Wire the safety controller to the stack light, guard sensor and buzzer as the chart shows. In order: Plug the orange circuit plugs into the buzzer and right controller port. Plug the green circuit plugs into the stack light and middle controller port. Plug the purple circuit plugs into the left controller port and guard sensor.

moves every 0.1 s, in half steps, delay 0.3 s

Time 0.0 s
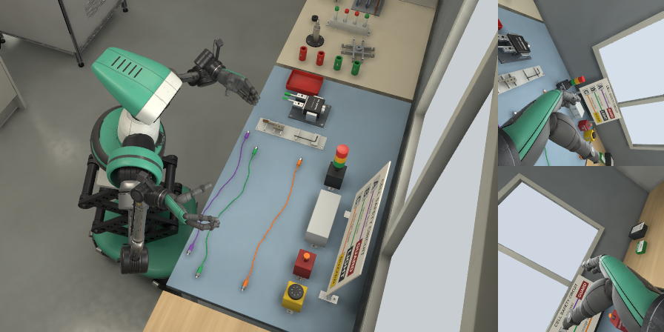C556 R478812431597484521521502402096t515488623i521606624m504606625r487607622l472604602e409901425 L498837556523493403410461482096t515512623i521394624m504394625r487393622l472396602e457901645

hold
Lm500502500
Li498500500m500519499r500511501l500502501
Li496500500m500544485r500542494l502524507
Li495500500m501554462r502563467l506554496
Lm502539457r503549448l507560468
Li498500500m502516471l504536455
Lm501503489l501509466
Lm500501494l500499488
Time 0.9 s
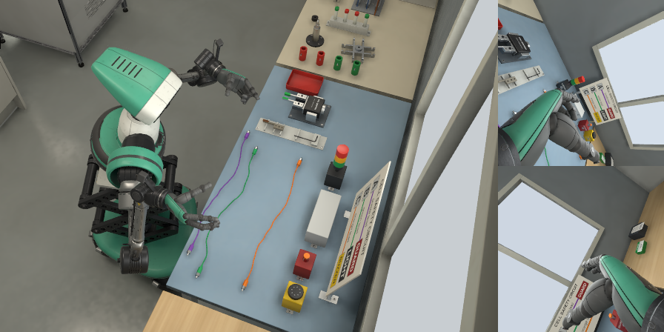C556 R478812431597484521521502402096t515488623i521606624m504606625r487607622l472604602e409901425 L498837556523493403410461482073t515512623i516396624m505453590r489458589l477452596e457901645

Lm500500495r500499495l501500495
Rm500498500 Ll501499497
Ri498500500m500481499r500489501l500498501 Lr500500498l501500498
Ri496500500m500456485r500458494l502476507 Lr500500499l500500499
Ri495500500m502446462r502437467l506446496 Ll500500499
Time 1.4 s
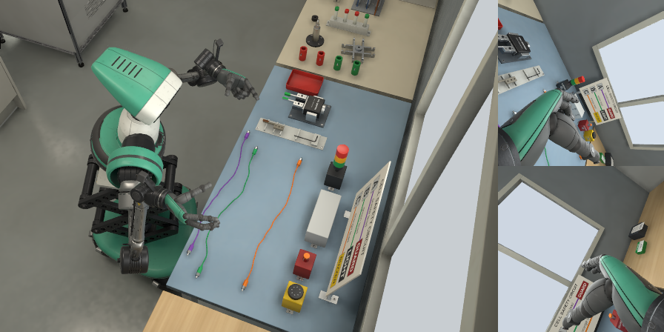C556 R478812431597484521521502402096t515488623i521606624m504604625r487606622l472604602e409901425 L498837556523493403410461482072t515512623i515394624m506456574r490460566l479461560e457901645

Rm502461457r503452448l507440467
Ri498500500m502484471l505464455
Rr501497481l501491466
Rm500499494r500500496l500501485
Rm500500495r500500498l500501496
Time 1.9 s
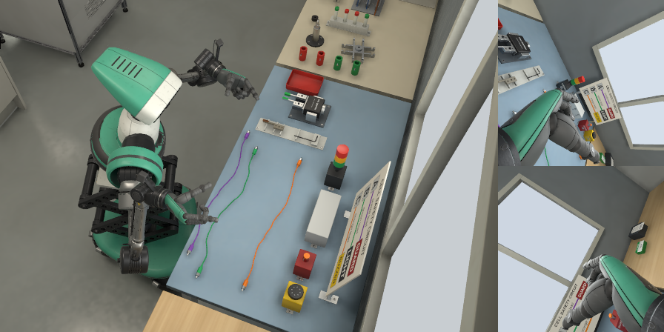C556 R478812431597484521521502402071t515488623i516604624m506544581r490540574l479537575e409901425 L498837556523493403410461482072t515512623i515394624m506456574r490460566l479461560e457901645

R499496502r500501496l500501498 L500496500
R497488500e508492503 L497488500e498492496
R496478499r500500498e511486506 L496478499e493486492
R494470501e509478507 L494468501e489476491
R496464502500500500500e505470507 L496464499501500498500e485470493
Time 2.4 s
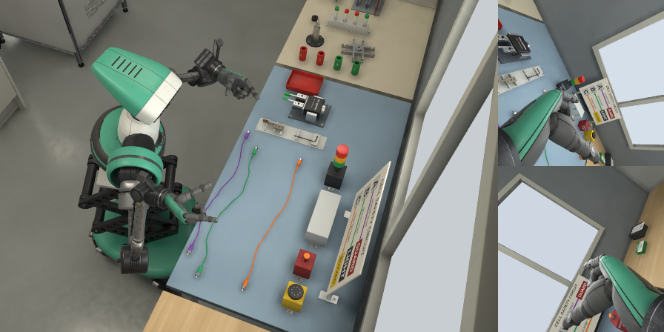C556 R478811431597484521521502402072t515488623i515606624m506543574r490540567l478539560e410900425 L498837556523493403410461482072t515512623i515394624m506456574r490460566l479461560e457900644

R497456500e502462507 L497456500e482462494
R499450502501500498500e502454507 L499450502e483454492
R499444502e505448504 L499444502e489450491
R499446502e503450502 L500448500e489452491
R500452500e500454503 L500452500e488454493
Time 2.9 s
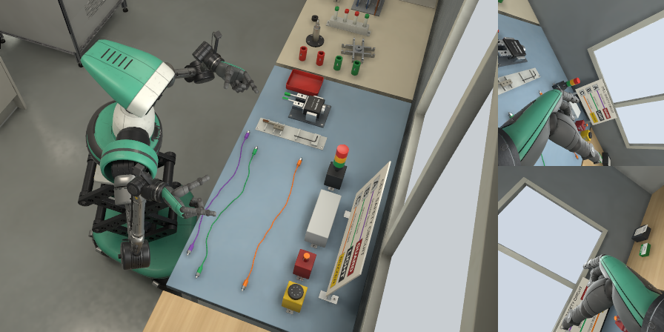C556 R477800431596483520521502402072t515488623i515606624m506543574r490540566l478539560e411891426 L497825556522493403409462482072t515512623i515394624m506456574r490460566l479461560e453891642

R502460501e499462507 L500458500e484460495
R502456501e501460506 L500456500e485460493
R499454502e501456506 L500454500e487456494
R500458500e499460507 L500458500e485458496
R500458500e499460507 L500460500e485460496
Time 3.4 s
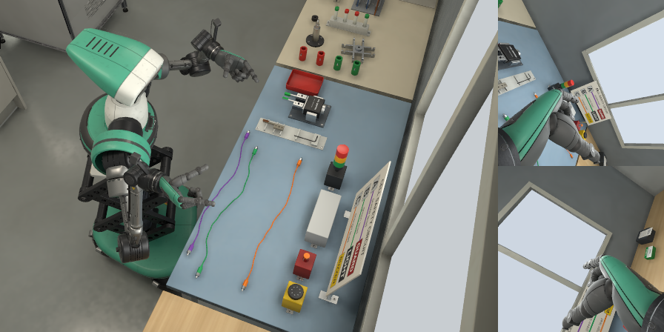C556 R477787431596483520521502402072t515488623i515606624m506543574r490540566l478539560e412878428 L497812556522493403409462482072t515512623i515394624m506456574r490460566l479461560e450878640

R500454500e501458506 L500456500e488458496
R502456501e502460507 L500458500e488458496
R502458501e504460508 L503458500e488458496
R502456501e504458508 L503456500e491458495
R502458501499498502500e502460507 L500458500e491458495
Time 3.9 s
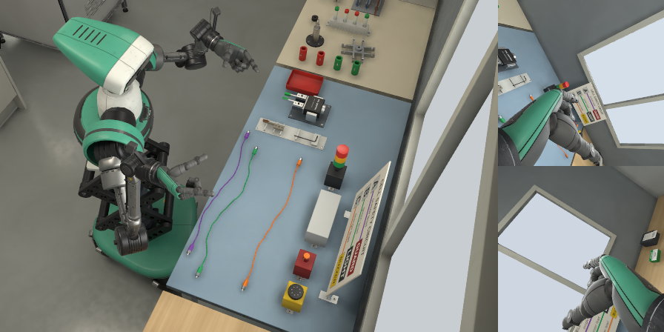C556 R477775431596483520521502402072t515488623i515606624m506543574r490540566l478539560e412867429 L497801556522493403409462482072t515512623i515394624m506456574r490460566l479461560e447867639

R500458500e504460508 L500458500e491460495
R500456500e505460509 L502458501e491458495
R500456500e505460509 L502456501e491458495
R502458501e505462509 L500458500e491460495
R502456501e508460509 L500458500e494458495
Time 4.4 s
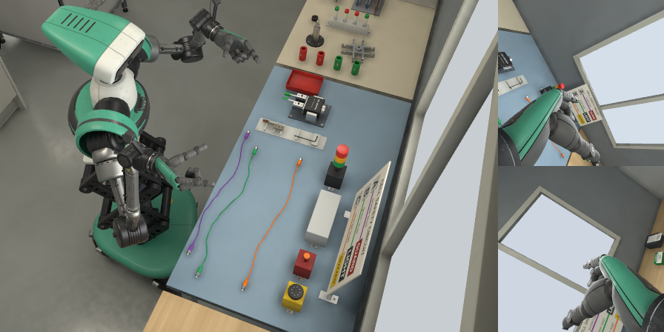C556 R477764431596484521521502402072t515488623i515606624m506543574r490540566l478539560e413856431 L498789556522494403409462482072t515512623i515394624m506456574r490460566l479461560e444856637

R502458501e508460509 L502460501e494460495
R502460501e510462510 L502460501e495460493
R503462500e510464513 L501460498499500502500e495462493
R503458500e513462513 L501458498e496460492
R502456501e514460514 L500458500e496460492
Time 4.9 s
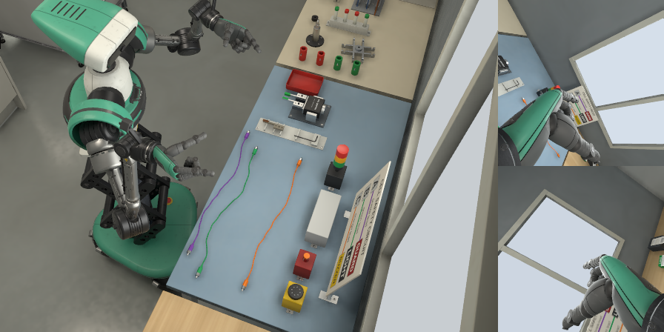C556 R477753431596484521521502402072t515488623i515606624m506543574r490540566l478539560e415845434 L498778556522494403409462482072t515512623i515394624m506456574r490460566l479461560e443845636

R500460500e515464517 L500462500e495462493
R500468500e514472521 L500468500e491468495
R502476501e515480522 L502476501e492478494
R502486501e518488519 L502486501e496488492
R502494501e517496514 Le501498493
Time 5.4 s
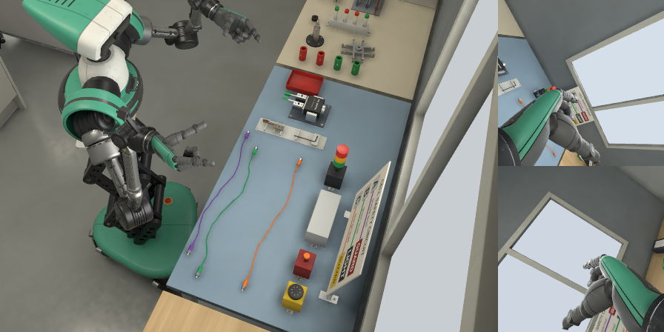C556 R478742431596484521521502402072t515488623i515606624m506543574r490540566l478539560e419836438 L498768556523493403410461482072t515512623i515394624m506456574r490460566l479461560e441835634

Re511498506 L500498500
hold
hold
hold
hold
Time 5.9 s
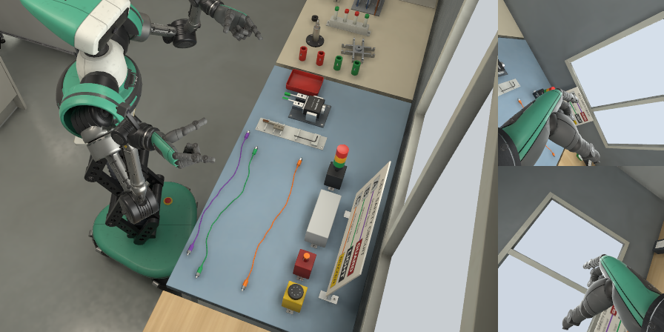C556 R478741431597484521521502402072t515488623i515606624m506543574r490540566l478539560e422834441 L498766556523493403410461482072t515512623i515394624m506456574r490460566l479461560e440834633

B504498496
B510495488
B518492479
R511504493 B524488471
B530485465
B534483459
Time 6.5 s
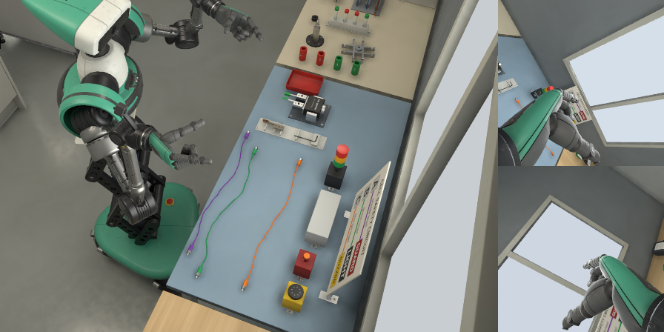C556 R477740427597484517518501402072t515488623i515606624m506543574r490540566l478539560e422834438 L501766551519493402409462485072t515512623i515394624m506456574r490460566l479461560e447834629

B537481455
B539479453
B539480453
B538481454
B536482457
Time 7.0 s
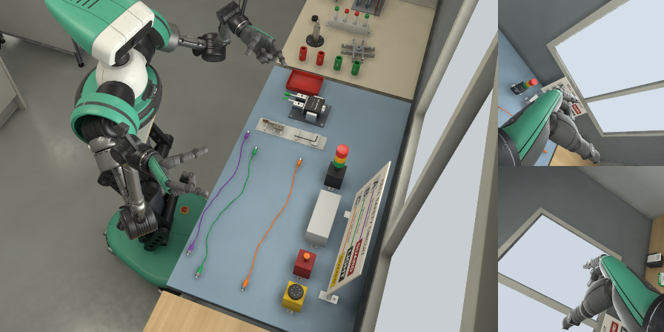C556 R477741403599484503503502400072t515488623i515606624m506543574r490540566l478539560e423834423 L520766523504493400408461499072t515512623i515394624m506456574r490460566l479461560e477834609

B532483462
B527486468
B521490476
B514494484
B506497492
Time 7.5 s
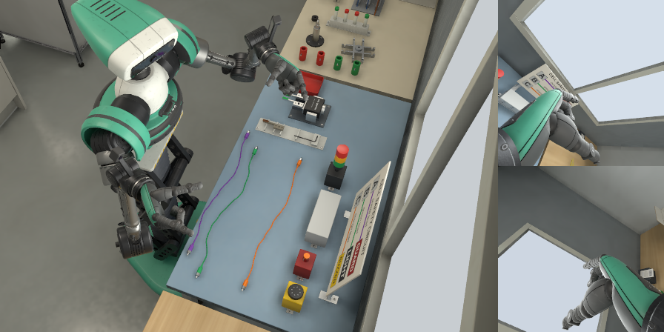C556 R472741380598484488488502401072t515488623i515606624m506543574r490540566l478539560e422834409 L533767492489493401409461512072t515512623i515394624m506456574r490460566l479461560e502834584

hold
hold
hold
hold
hold
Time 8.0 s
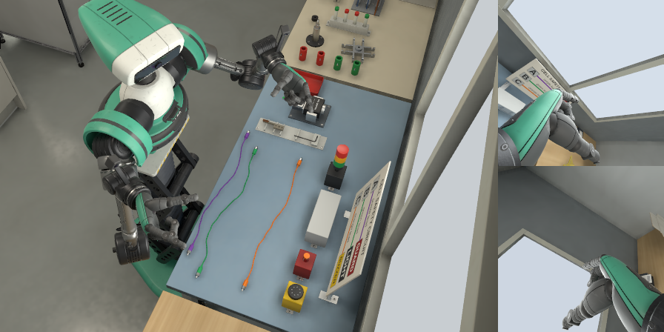C556 R470741377598484485485502401072t515488623i515606624m506543574r490540566l478539560e421834406 L534766487486493401409462515072t515512623i515394624m506456574r490460566l479461560e507834579

hold
hold
hold
R512518507495498509500t500502501i500498501 L501518511508502496500t500499500i500501500
R531542512492496519500t500506502i500495502r500500499l501500499 L508540519519506492500t500494502i500506502
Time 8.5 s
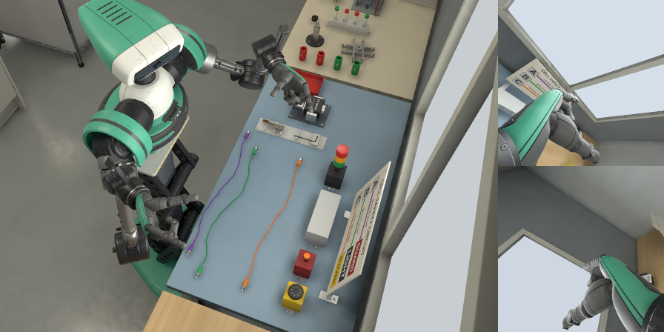C556 R470741377598484485485502401072t515488623i515606624m506543574r490540566l478539560e421834406 L534766486486493401409461515072t515512623i515394624m506456574r490460566l479461560e507834579

R552566518489494530500t500502501i500498501l501500500 L513560528529508490500t500498500i500501500
R564578522486492537500t500505501i500495501 L517574534536510487500t500497501i500502501
R568586523483490540500t500505500i500495500 L517582536540510485500i500501500
R567586525482490542500i500497500e464518507 L514582537540510485500t500495500i500501500
R567586525483490540500i500502499e463508501 L513580536540510485500t500495501i500503501
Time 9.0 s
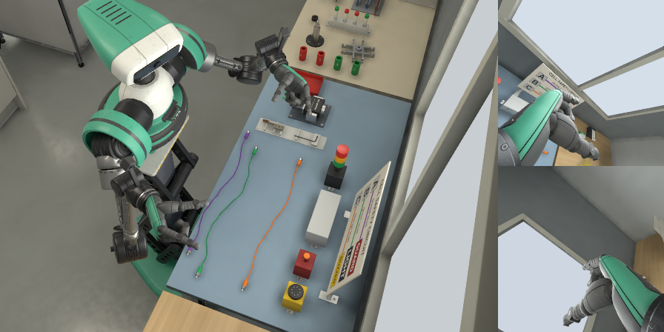C556 R480754380599503489490492401065t515492624i515600625m506543574r490540566l479539560e418840409 L536779492481513403407466513066t515509624i515399625m506456574r490460566l479461560e505834588

R568588523483492540500t500503499i500501498 L513580536540512485500t500486502i500513503m500500498r500499498l500500498
R568590523482490542500t500507499i500497498 L516582535540512485500t500498500i500505500m500500501r500499500l500500501
R567592525482490542500t500505500 L516584535538510484500t500500499i500499499m500500501r500500501l500500501
R560594527482490542500t500505500i500493499 L514582534538510484500t500503499i500496498l500500501
R555596528481488544500t499505500e485480483 L514582534541510484500t500499499i500501499
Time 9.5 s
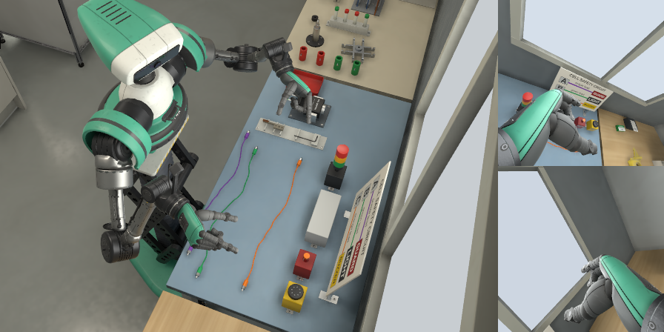C556 R498779387592539494505475403052t515500624i516592626m506543574r490540566l479539560e410842410 L540802502477549416404475512050t515498626i515409628m506456573r490459565l479461559e500833601

R549598528481486544500i500494500e486478482 L512582533541510484500t500497500
R542598528482486542500t500504500i500494500e493480487 L512582533540510485500t500497500i500504500
R533600529481486541500t500504500i499495500e497484490 L512582533540510485500t500496500i500505500
R528600529481486541500t500504500i499495500 L512584533540510485500i500505500
R519604530481484541500t500504500 L512586533540510485500t500496500i500505500
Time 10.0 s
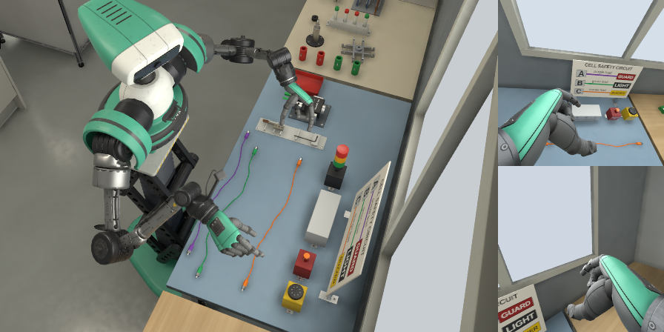C556 R512807394571570494527465410041t515507624i516583625m506543574r490540566l479539560e407838407 L543826512479578441402485514051t515498625i515408625m506456575r490460566l479461560e497830609

R512602530479482539500t500504500i500496500 L514584531538510484500t500496500i500505500
R505606529479482539500t500504500 L514584531538510484500t500496500i500504500
R499606530479482539500t500504500i500497500 L511586531540510485500t500497500i500505500
R494608531479482539500t500504500e502500501 L511586531540512485500t500497500
R488608531479480539500t500504500i500498500 L511586531538512484500t500497500i500505500
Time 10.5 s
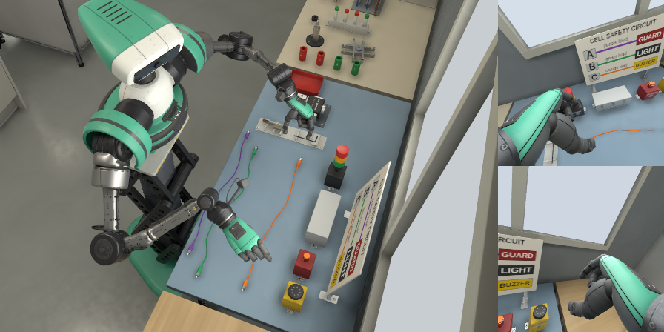C556 R515836401542590486553464423031t515514624i515576625m506543574r490540566l479539560e407836406 L547849522488596474402493520041t515492625i516416625m506456575r490460566l479461560e495830613

R481608531479480539500i501496500 L511588531539510483500t500497500
R478610531480480538500t501511498i501489498m500500498r500500498l500500498 L511588531539510483500t500497500i500505500
R478612531480480538500t500502500i500499500m500500501r500500501l500499500 L511588531538510484500t500496500
R477612533480480538500t500504500i500497500m500500501r500500501 L509588530538510484500t500496500i500505500
R477612533480480538500t500507499i500493499m500500498r500501498l500500498 L511590531538510484500t500496500
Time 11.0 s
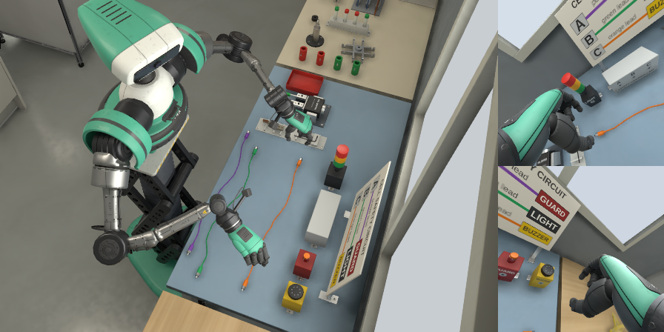C556 R510868409508596471578476442017t515523624i516568624m506543573r490540565l479539559e407839408 L551875532503599514404499529032t515487625i516424626m506456575r490460566l479461560e493832612

R480610532480480538500t500501500i500499500m500501500r500501500l500501500 L511588531538510484500t500496500i500503500
R481596528482482532500t500497501i499504501m500500501r500500501l500500501 L509576527534510486500t500495500e498518483
R484576523486486524500m500500502 L507560521527508488500t500495500e501514486
R490542513493492515500 L503534512515504494500t500497499i500504499
R496514505498498506500 Lt500491498i500511498m500500498r500500498l500500498
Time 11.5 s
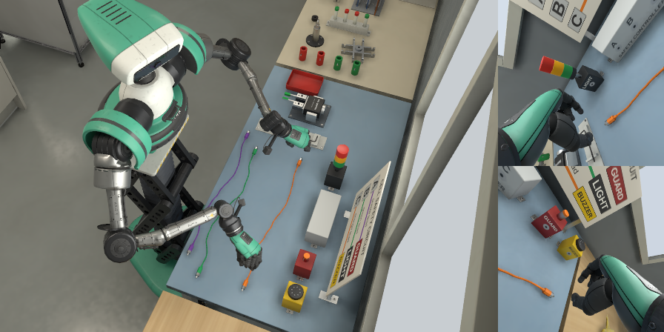C556 R504894415485588456591495458016t515525624i515569625m506543573r490541565l479539559e411846414 L554896541517589542407500537024t515481625i516428626m506456575r490460566l479461560e491838608

Lt500498500i500502500m500500499r499500500l501500500
Lt500493499i500505499m500500498r500500499l500500499
L500500500t499503501i499494501m500500501r500500501l500500501
hold
R503518492t500505499i500497499 L501518496t500501500i500499500
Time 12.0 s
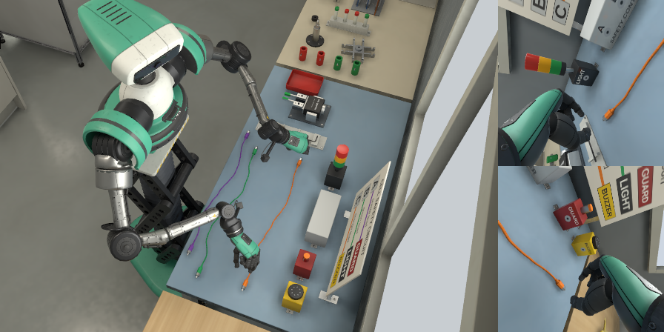C556 R502900417480586452592500461019t515523625i515571626m506543574r490540566l479539560e412847415 L555900543520586547408500539014t515474624i516434625m506456573r490460565l479461559e491839607

R506550482t501509498i501493498m500500498r500500498l500501499e505502504 L498552486t501494499i501507499m500500499r500500499l500500499
R507570478t500502500i500499500m500501500r499500500l500501500 L498572483t500499500i500501500m500500501r499500500l501500500
R508566481t500507499i501494499m500500499r500500499l500500499 L500568484t501492499i501506499m500500499r500500499l501500499
R504556488t501515496i502486496m500500497r500500497l501500497 L500554490t499501501i499499501m500500501r500500501l500500501
R501540496t502522493i503479493 L498542496t500496499i500505499m500500499r501500500l500500499
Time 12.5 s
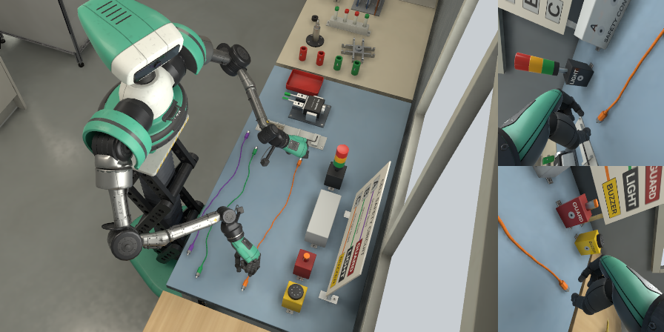C556 R503909413480586452592500461011t516529624i516567624m506543573r490540565l478539559e413848416 L554909540519586547408499539012t515472624i516435625m506457574r490460565l479461559e491843603

R500526500t500495501i499505502m500500502r500500502l500500501 L500526500t499503501i499497501m500500501r500500501l500500501
Rt499485504i498513504m500500502r500500502l500500502 L500510500
R497510500t500483504i497514504m500500502r500500502 L500502500
Rt500491502m500500501r500500501l500500501 Lt501503500i500497500
Rt500506500i500496500 Lt501495500i500504500
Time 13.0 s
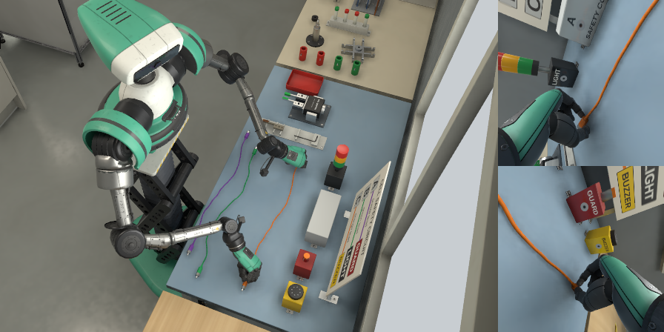C556 R503918412480586453592500461006t515533623i516563625m506543573r490540565l479539558e414850419 L554918539520586547408500539010t514471624i515435625m506457574r490460566l479461560e489846599

Rt501509500i501493500 L500502500500500500500
Ri501492500 L499502502
Rt501506500i501493500 Lt501495500i501506500
Rt500505500i501492500 Lt501495500i501506500
Rt500505499i501492499 Lt501495500i501507500
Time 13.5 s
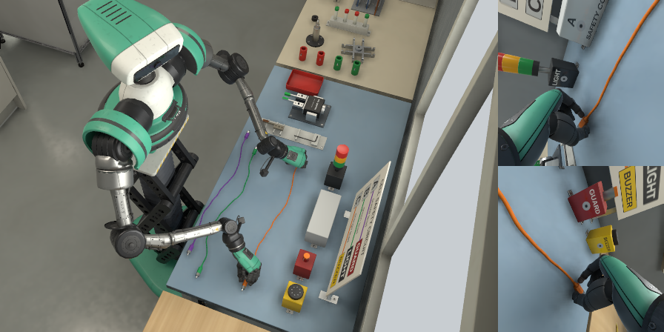C556 R504918412480586452592500461005t515533625i515563626m506543574r490540566l478539559e414851419 L554918539520586547408500539006t514468624i515437626m506457574r490460566l479461560e489846599

Rt502513495i503485494m500500499r500500499l501500499 Lt501499500i501504499
Rt503526489i505473487m500500497r500500497l501500497 Lt502486495i503516494m500500498r500500498l500500498
Rt505535481i508464479 Lt503473488i505528486m500500497r500500497l501500497
Rt505534482i507465480m500500497r500500497l501500497 Lt505465481i507535480m500500497r500500497
Rt505534482i507464480m500500497r500500497 L499504502t505466483m500500497r500500497l501499497
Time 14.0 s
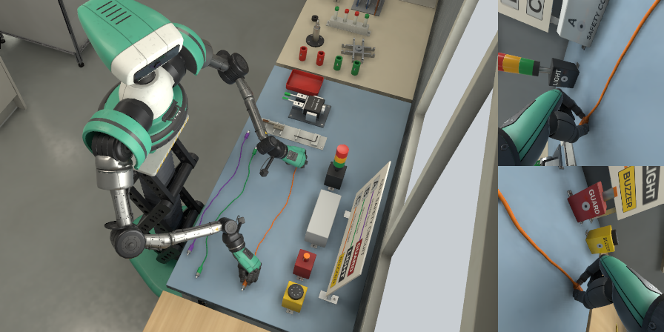C556 R504918412480586452592499461000t515536624i516559626m506543572r490540564l479539557e414850419 L555918539520586547408501539001t515464624i516441626m506456573r490460565l478461559e489846599

Rt505534483m500500497r500500497l500500498 Li506535480m500500497r500500497
Rm500500497r500500497l500500498 Li507535481m500500497r500500497l500500498
Lm500500497r500500497l500500498
Rm500500497r500501497l500501498
R500492500500498500500 L497494498502502501500m500500497r500499497l500499498
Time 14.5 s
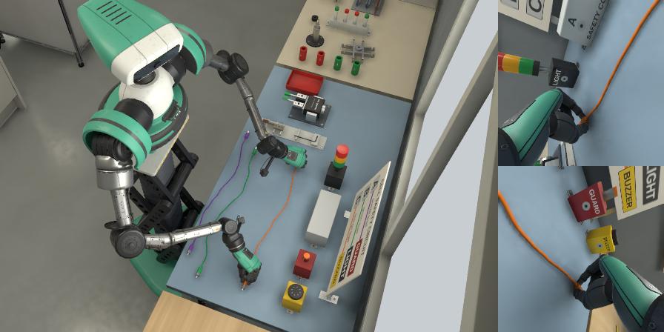C556 R504918412480586452592500461000t515537624i516559626m507544568r490540560l479539554e414851419 L555918539520586547408501539000t514463624i516441626m507456569r490460561l479460555e489846599

R501478498500494500500m500500497l500501498 L497478490502506501500
R505456497500484500500t505531485i507467483r499501499 L496456479500514500500t505469485i507532483m500500497l500499498
R509440495500474500500t504524490i505475488m500501498r499501499l500501499 L493440467500522500500t504477490i505525489m500500497r500499498l500499498
R512438494500464500500t503516494i503482493m500501498l500501499 L492440458500526500500t503485495i503517494e517478511
R513452493500458500500t503518493i504480492r500501499l500501499 L492454455500528500500m500499498r499499499l500499499
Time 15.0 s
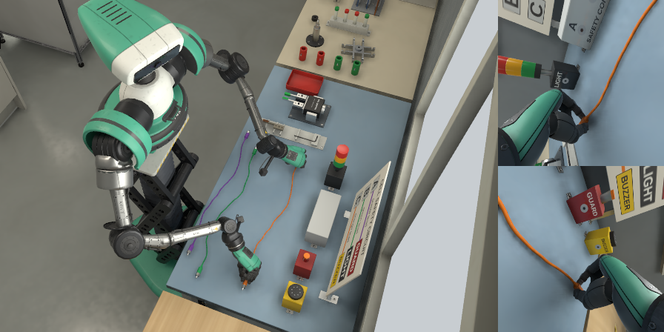C556 R504914412483586451594500466000t515537624i516559626m507544564r490541557l479541552e412848416 L554914537523586546410500543000t514463624i516441626m507456565r490459557l478459552e490845600

R515468491500452500500t503522491i504477490r500502499 L492470455500528500500r499498499
R516478492500450500500t503525490i504473488 L493482457500526500500t502484494m500499500
R516484492500452500500t504528488i502470485 L492488453499530502500t502483494r500499500
R516488492500452500500t507531485i503467482 L491490444499536502500
R515492491502454501500t509534483i506465480m500500501 L490490436500540500500t502482493i503519492
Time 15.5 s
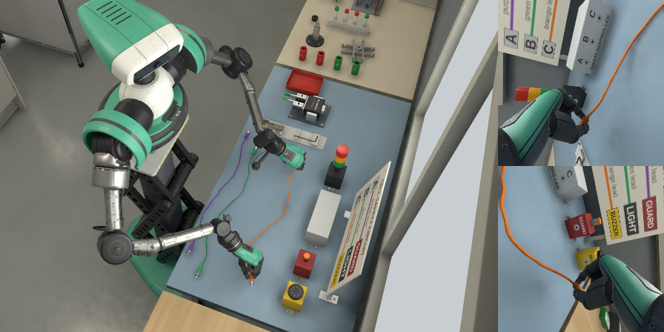C556 R510901410505585448600500509000t513537624i519559626m507545562r490543555l478542550e407838407 L552903524535585539425500566001t515464624i516441626m507455562r490457555l478458551e493842601

R515494491502454501500 L489490430500546500500t503483494i503518493
R515494491502454501500i507465481 L488488424500548500500t503480492i504521491
R515494491501456498500 L489490423500548500500t503476490i504524490e526484477
R515494491501458498500 L490490426500548500500t504473488i505527487e528482474
R513494493502460501500 L490490431499546502500t504470486i504530485
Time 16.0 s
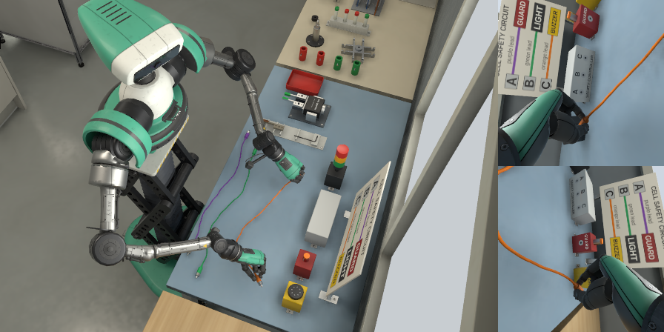C556 R514899408525586455587501549000t515536624i516558626m507545563r490543555l478542550e406828401 L550900505547585522457500590001t515464624i517441626m507455562r490457556l478458551e497840598

R515492491502460501500 L489490433499544502500t506466483i505535481
R513492490500462500500 L491490434499542502500
R513492490500464500500 L491492437500542503500
R513494493500460500500 L492490433502544501500t507466482
R518492494500456500500 L491488427500548500500
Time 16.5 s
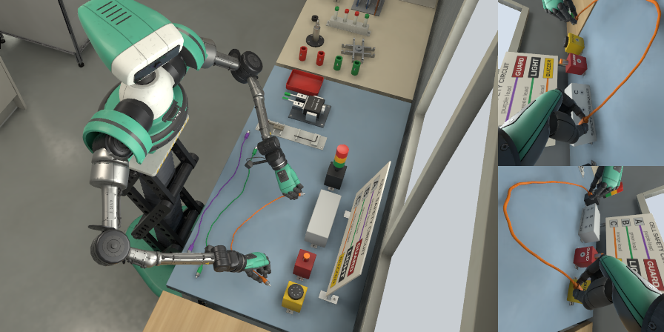C556 R518897406538586465567500574001t516536624i516558626m507545563r490543555l478542550e411819397 L547898487552586504493500600000t514464624i516442626m507455562r490457556l478458551e504836590

R516492492503460500500 L492490433499544502500
R514492496503468500500 L495492445499536502500
R507494498500480500500 L498494468499522502500e515472468
R503496500t505530486i506471485m500500499
Rt504523491i504478491m500501499 Lt507472487i506530485
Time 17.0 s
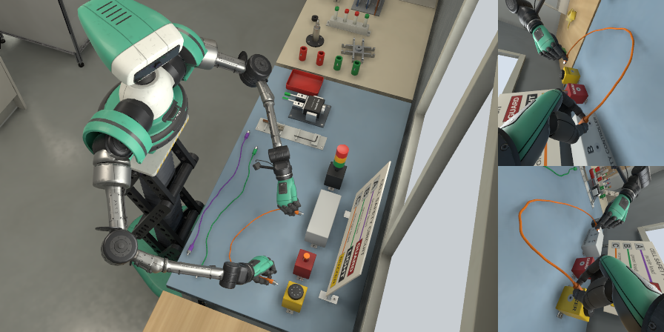C556 R522896404547586481538500592001t516536624i516558626m507545563r490543555l478542550e417823399 L545896469549586484531500595000t514463624i516441626m507455562r490457556l478458551e511827577

Rt503517494i503483494 L498500503500500500500t506480492i504523490m500500499r500499499
Lt505485495i503518494
Lt502485495
Lt501484494i503517493
hold
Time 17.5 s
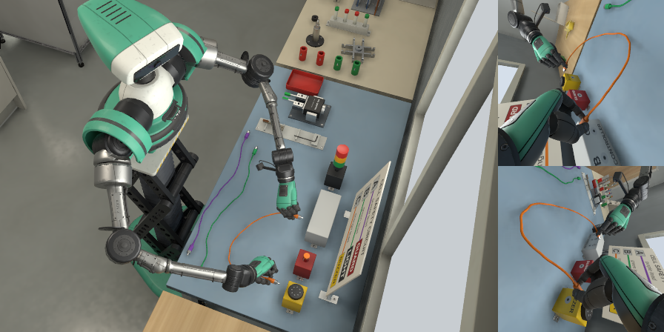C556 R523895404548586482535500594002t517536624i516559626m507546562r490543555l478542550e418823400 L545895468548586482535500594001t517464624i516441626m507455562r490456555l478458550e512825575

R500500500 L500500500
R501518498500498500500 L502520501500502500500
R502542497500496500500 L503544500500506500500
R505554494500496500500 L504556498500506500500
R506552492500496500500 L505552497498506499500
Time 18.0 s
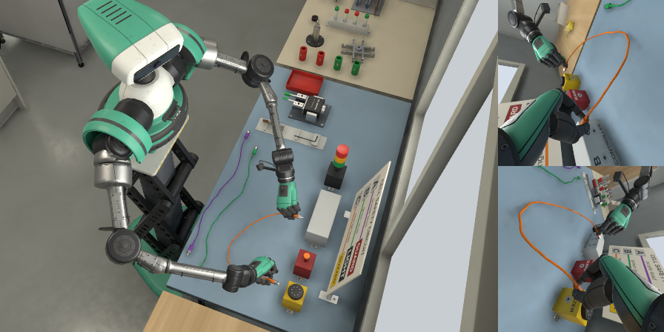C556 R523897404548586482535500594002t517535624i516559626m507546562r490543555l478542550e419824400 L545897468548586482535500594001t517464624i516441625m507455562r490456555l478458550e512826574

R509540495 L510540497t500483494i503517494m500500501r500500501
R511524496e525510510 L511526496
R508510496500500500500 L508512496
R504504498
Rt501517494i503482493m500499501 L502498501
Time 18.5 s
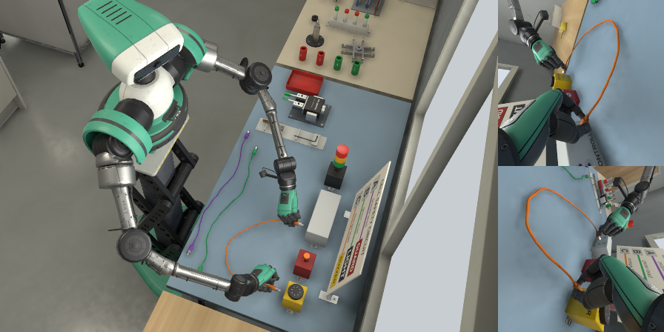C556 R525908402548586484532500595002t517536624i516559626m507546562r490543555l478542550e425830405 L547909467548586480539500592001t516464624i516441626m507455562r490456556l478458550e510830569

hold
hold
R504498498 L506500499
R508496496 L512502497
R514496496 L514502496
